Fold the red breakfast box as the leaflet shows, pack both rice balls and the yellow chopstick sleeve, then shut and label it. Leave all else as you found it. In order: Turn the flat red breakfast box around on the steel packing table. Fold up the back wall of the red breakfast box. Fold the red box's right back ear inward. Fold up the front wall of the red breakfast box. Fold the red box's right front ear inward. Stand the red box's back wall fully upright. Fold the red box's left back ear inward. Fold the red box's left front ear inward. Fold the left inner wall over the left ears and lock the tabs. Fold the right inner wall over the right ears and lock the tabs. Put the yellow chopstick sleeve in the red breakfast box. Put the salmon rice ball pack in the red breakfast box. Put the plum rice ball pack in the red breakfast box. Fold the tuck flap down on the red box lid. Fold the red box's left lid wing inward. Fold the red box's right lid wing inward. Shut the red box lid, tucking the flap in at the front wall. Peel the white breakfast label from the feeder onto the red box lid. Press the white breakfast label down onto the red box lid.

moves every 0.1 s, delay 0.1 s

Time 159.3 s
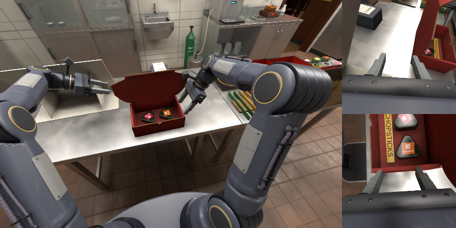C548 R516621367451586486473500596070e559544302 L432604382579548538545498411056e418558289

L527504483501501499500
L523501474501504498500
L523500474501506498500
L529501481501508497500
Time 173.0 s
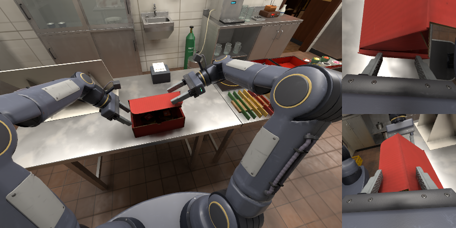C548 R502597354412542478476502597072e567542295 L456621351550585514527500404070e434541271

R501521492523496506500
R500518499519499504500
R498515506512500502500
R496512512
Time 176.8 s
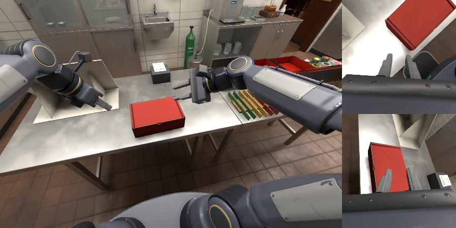C548 R505582353424552539495435576032e581541258 L443587336521592534590496456028e426537238

R496457506534512493500 L485461480495465503500
R497457505534512493500 L485462479495465503500
R497456505534513493500 L485462479495465502500
R497456503532512493500 L486463479496466502500
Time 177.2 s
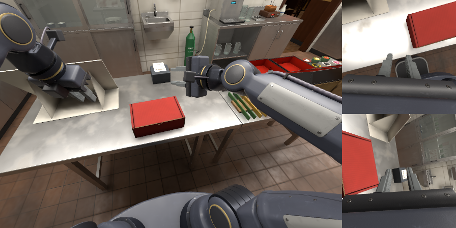C548 R504565355439532572496407538032e582543247 L437571328500594533600498505028e424538235

R497472501521507496500 L491477486497478502500
R498490500 L497492494498491501500
hold
R500500500500500500500 L501500500500500500500
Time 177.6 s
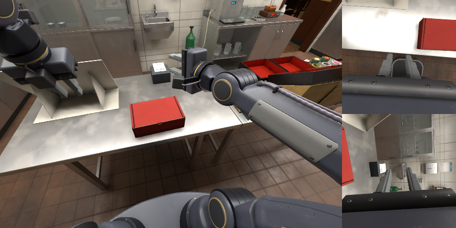C548 R503558356444520581495402520032e578542243 L435565324492595530597500524028e425538235

hold
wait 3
L501500499
R500500498
L501500499
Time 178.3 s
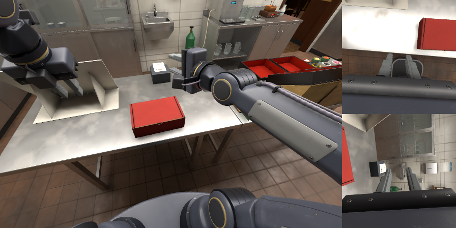C548 R503558356444520581495402520032e578542242 L435565324492595530597500524028e425538235

hold
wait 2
B500503500
B500508499
B499514499
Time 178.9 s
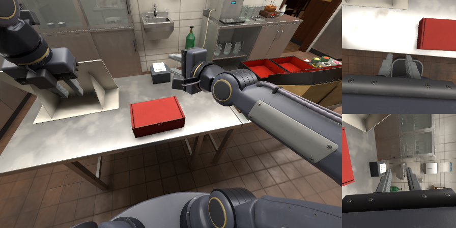C548 R503558355444520581495402520032e577543242 L435565324492595530597500524028e424538235

B499520498
L499500499 B499526498
B499532497
B498538497
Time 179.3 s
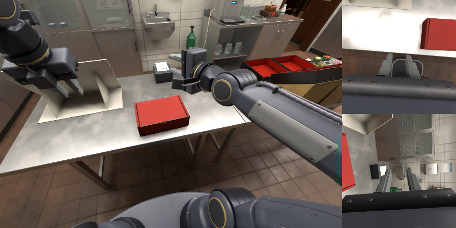C548 R503558355444520581495402520032e576543242 L435565324492595530597500524028e423538235

B498543496
B498548496
B498552496
B497556495
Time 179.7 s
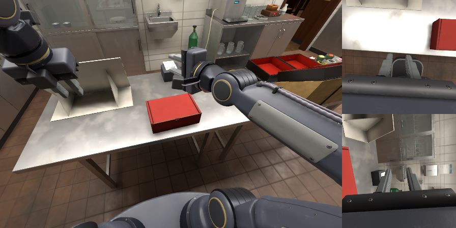C548 R503558355444520581495402520032e576543241 L435565324492595530597500524028e422538235

B497561495
B497565494
B498568494
R500500500 B497571494
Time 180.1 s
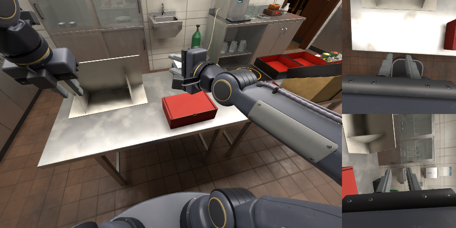C548 R503558355444520581495402520032e574543241 L435565324492595530597500524028e421538235

B497572494
B497575494
B497578493
B497578494
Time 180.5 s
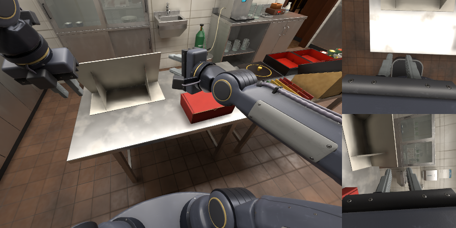C548 R503558356444520581495402520032e575543241 L435565324492595530597500524028e421538234

B497580493
B497578493
B496578493
B496578494
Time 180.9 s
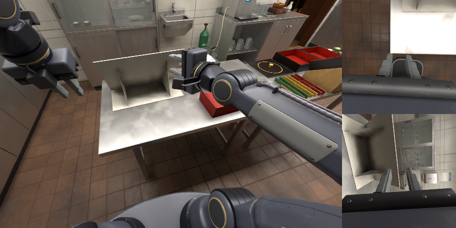C548 R503558356444520581495402520032e575543241 L435565324492595530597500524028e421538234

B497577494
B497574494
B497573493
B497570494
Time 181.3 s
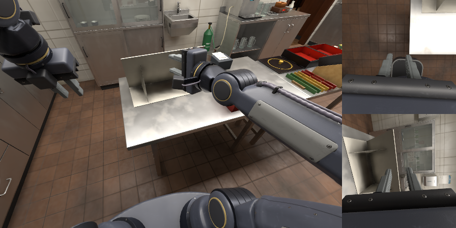C548 R503558356444520581495402520032e575543241 L435565324492595530597500524028e421538234

B498567494
B498565495
B498560495
B497555495
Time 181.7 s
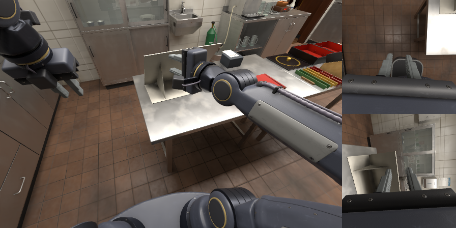C548 R503558356444520581495402520032e576543242 L435565325493595530597500524028e422538235

B497550495
B498547496
B499541497
B499537497
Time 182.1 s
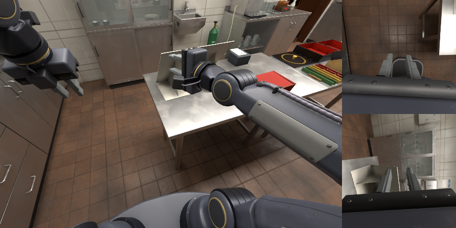C548 R503558356444520581495402520032e577543242 L435565325493595530597500524028e423538235

B498531497
B498525498
B499519499
B500513499
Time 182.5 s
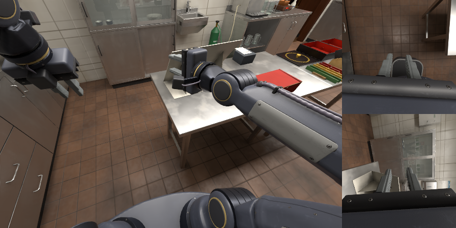C548 R503558356445520581495402520032e578543242 L435565325493595530597500524028e424538235

B500507499
B501503499
B503505496
B506511492
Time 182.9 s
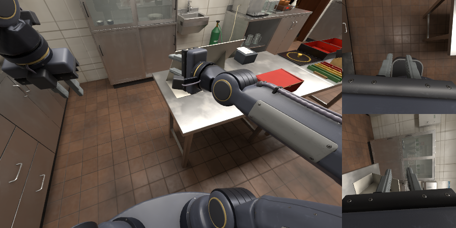C548 R503558356445520581495402520032e578543243 L435565325492595530597500524028e424538236

B510517487
B514523483
B517529478
B520534474
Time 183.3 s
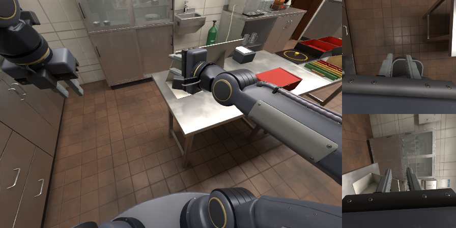C548 R503558356444520581495402520032e576543242 L435565324492595530597500524028e422538237

B524539470
B527544467
B530548464
B533553460
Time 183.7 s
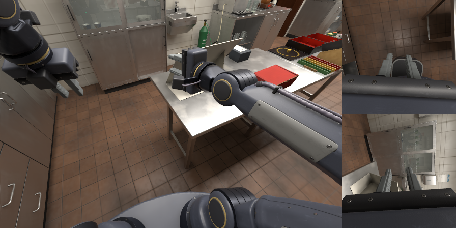C548 R503558356444520581495402520032e575543242 L435565325492595530597500524028e421538238

B535555458
B537559455
B538560454
B540564451
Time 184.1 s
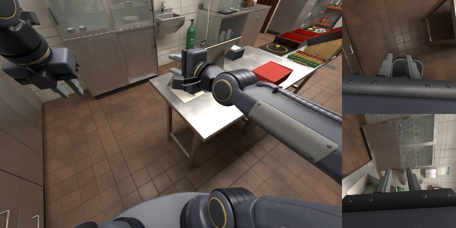C548 R503558356444520581495402520032e574543242 L435565325492595530597500524028e420538238

B540563452
B540564451
B541565450
B542566449
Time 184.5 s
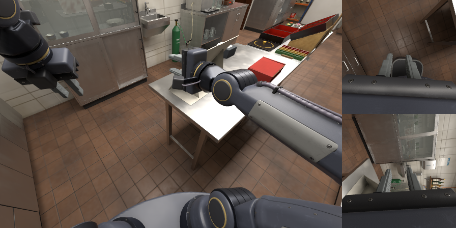C548 R503558356444520581495402520032e574543242 L435565325492595530597500524028e421538238

B541565450
B540563452
B539562453
B538559455
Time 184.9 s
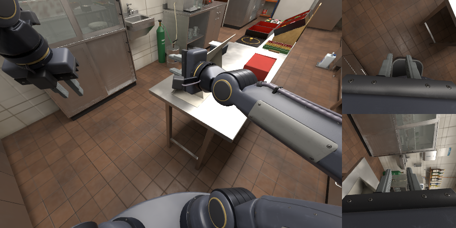C548 R503558356444520581495402520032e575543242 L435565325492595530597500524028e421538238

B535556457
B533552460
B530549463
B528545466
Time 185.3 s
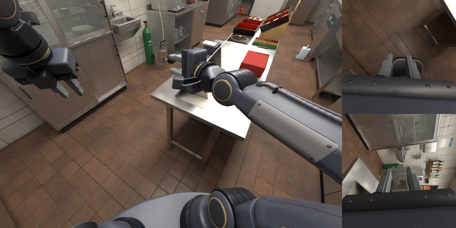C548 R503558356444520581495402520032e576543242 L435565325492595530597500524028e422538238

B524539470
B521535473
R502499499 B518531477
B514524482
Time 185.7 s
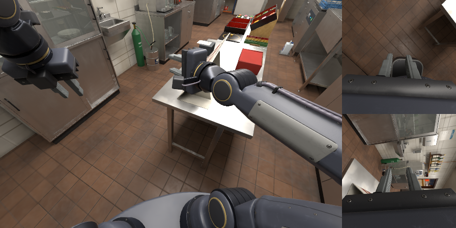C548 R503558356445520581495402520032e577543242 L435565324493595530597500524028e423538236

B511518486
B507512491
B504507496
B502504498
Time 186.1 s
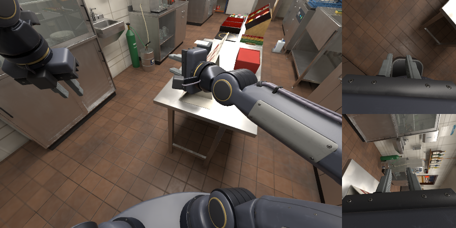C548 R504558356445520581495402520032e579543242 L435565324493595530597500524028e425538235

B503506495
B507512491
B511518486
B515524482
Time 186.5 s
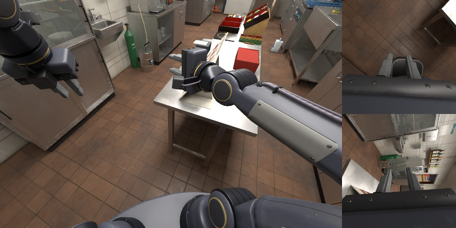C548 R503558356444520581495402520032e577543243 L435565325492595530597500524028e423538237

B518530477
B522536473
B525540469
B528544466
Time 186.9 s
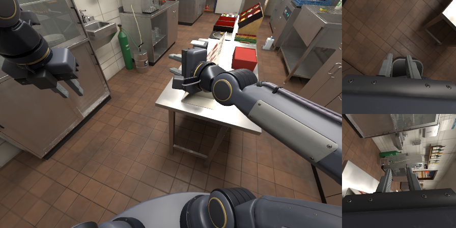C548 R503558356444520581495402520032e576543243 L435565325492595530597500524028e422538237

B530548463
B533553460
B536557457
B539560454
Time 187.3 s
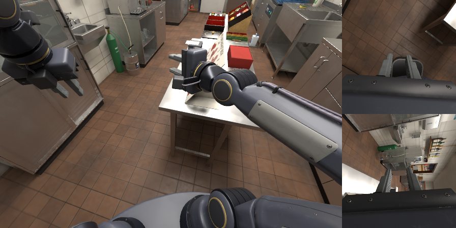C548 R503558356444520581495402520032e575543243 L435565325492595530597500524028e421538238

B540561453
B541563451
B542565450
B542565450
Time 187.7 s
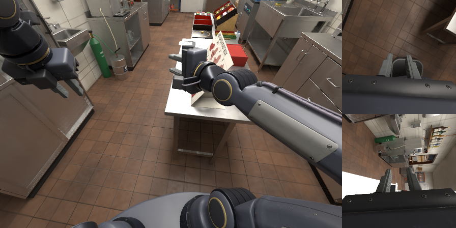C548 R503558356444520581495402520032e575543242 L435565325492595530597500524028e421538238

B542565450
B541564451
B541563451
B541563451
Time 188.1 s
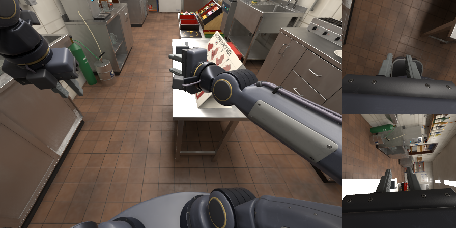C548 R503558356444520581495402520032e575543242 L435565325492595530597500524028e421538238

B539561453
B537558456
B535556458
B532551461
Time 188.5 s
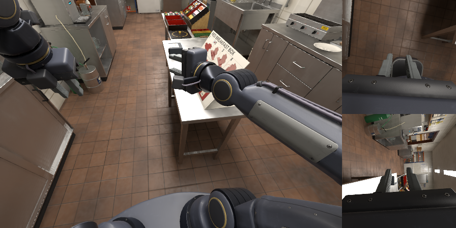C548 R503558356444520581495402520032e576543242 L435565325493595530597500524028e422538238

B530547464
B527543467
B524538471
B521533474
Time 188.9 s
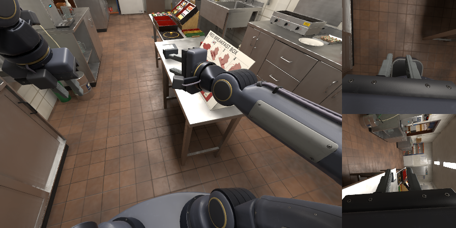C548 R503558356445520581495402520032e577543242 L435565324493595530597500524028e423538237

B518528478
B513522483
B509517488
B506511492
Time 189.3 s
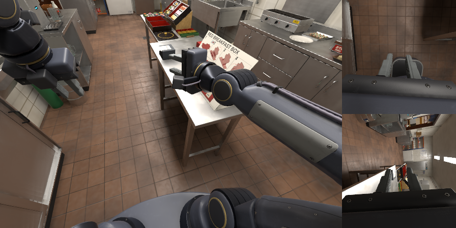C548 R503558356445520581495402520032e578543242 L435565324493595530597500524028e424538236

hold
B504502499
B509504499
B517508497
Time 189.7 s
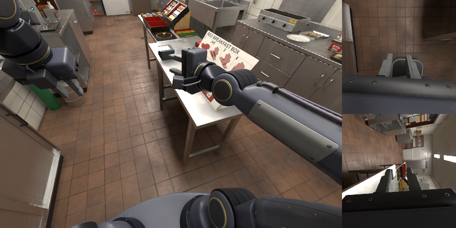C548 R503558356444520581495402520032e578543243 L435565325492595530597500524028e424538236

B524512495
B531515494
B537519493
B543521492
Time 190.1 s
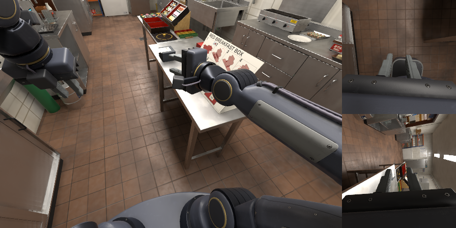C548 R503558356444520581495402520032e577543244 L435565325492595530597500524028e423538238

B548524491
B554526489
B558528488
B562530488
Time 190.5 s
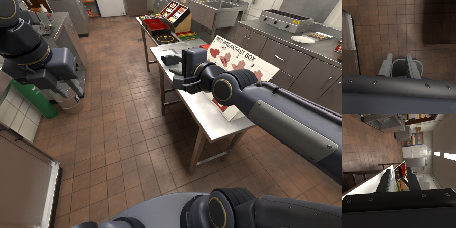C548 R503558356444520581495402520032e576543245 L435565325492595530597500524028e423538238

B566532488
B567533487
B567533487
B568533487
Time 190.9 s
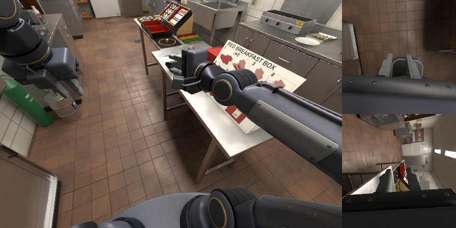C548 R503558356444520581495402520032e576543245 L435565325492595530597500524028e422538239

B568533487
B568533487
B566532487
B562530488
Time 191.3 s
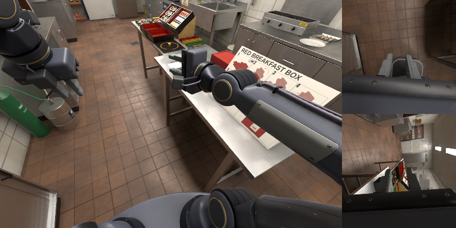C548 R503558356444520581495402520032e576543245 L435565324492595530597500524028e423538238

B559529489
B556528489
B551525490
B547523491
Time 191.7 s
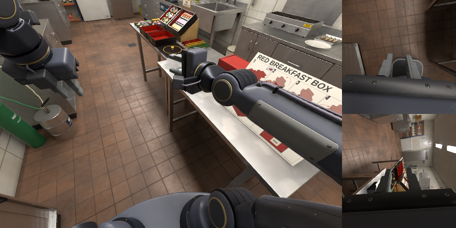C548 R503558356444520581495402520032e577543244 L435565324493595530597500524028e423538238

B542520492
B535517493
B528514495
B521511496
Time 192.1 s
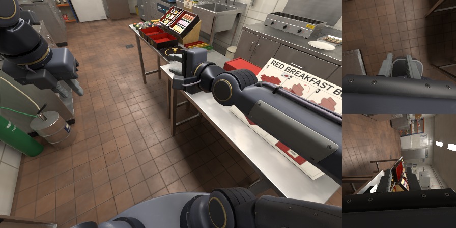C548 R504558355445520581495402521032e578543243 L435565324493595530597500524028e424538236

B514507497
B507503498
hold
hold
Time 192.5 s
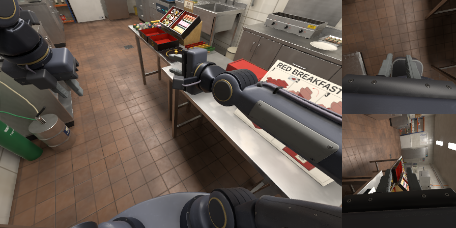C548 R503558355444520581495402520032e579543242 L435565324493595530597500524028e425538235

hold
hold
hold
hold
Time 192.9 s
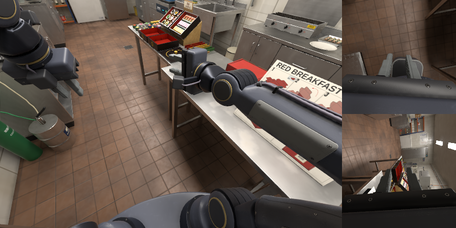C548 R503558356444520581495402520032e578543242 L435565325492595530597500524028e425538235

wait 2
Re506501504
hold
Re508502505
hold
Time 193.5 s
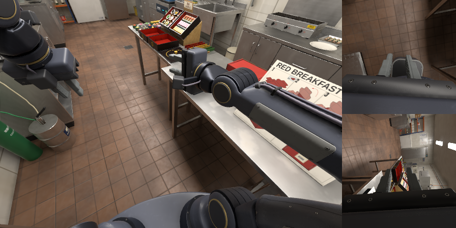C548 R503558356444520581495402520032e581543244 L435565324492595530597500524028e425538235

Re508502506
hold
Re509503506
hold
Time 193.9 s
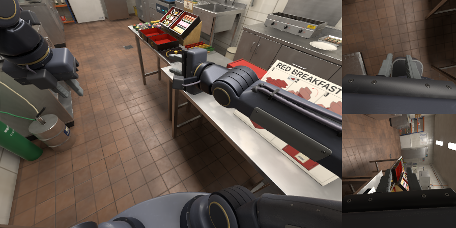C548 R503558356444520581495402520032e583544246 L435565324492595530597500524028e425538235

Re509503507
Re510503508
Re510503509
Re509503507
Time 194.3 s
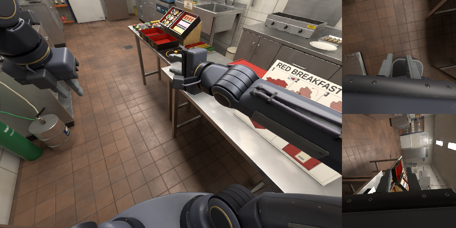C548 R503558356444520581495402520032e587545249 L435565324492595530597500524028e425538235

Re509503508
Re510504509
Re510504509
Re510505510
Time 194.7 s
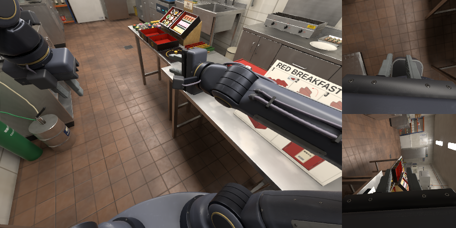C548 R503558356445520581495402520032e591547252 L435565324492595530597500524028e425538235

Re510505511
Re511506512
Re511506512
Re510506513
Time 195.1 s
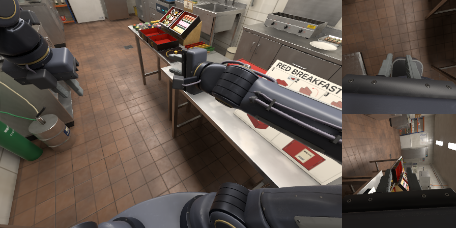C548 R503558356444520581495402520032e595549257 L435565324492595530597500524028e425538235

R502509508500506500500
R504522520500514500500e479486508
R504532528500520499500e470481517
R504536533501524500500
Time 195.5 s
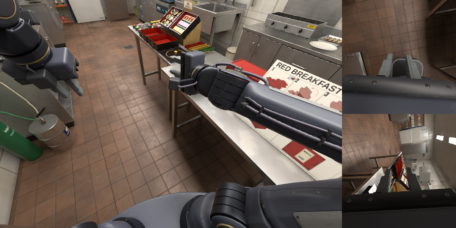C548 R504564361455520587497402521032e589545262 L435565325492595530597500524028e425538235

R506541537502528500500
R507546541502532500500
R508546541502532500500
R509548541501533500500
